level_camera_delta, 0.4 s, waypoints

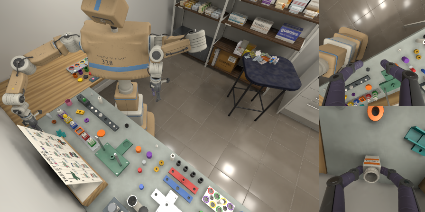R -806 1028 537, -6 99 -11, 87 0 -49, 31, tips 0 -25 146, 0 23 146. L 6 779 658, 0 100 0, 38 -1 -93, 37, tips 0 27 146, 0 -27 147. Base. Camera 1081, 3 80 60, 100 -4 0

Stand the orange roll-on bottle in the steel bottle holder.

R553433498506466499485t500509497i500485496 L500500501500500500501t500499500i500500500 B500500500
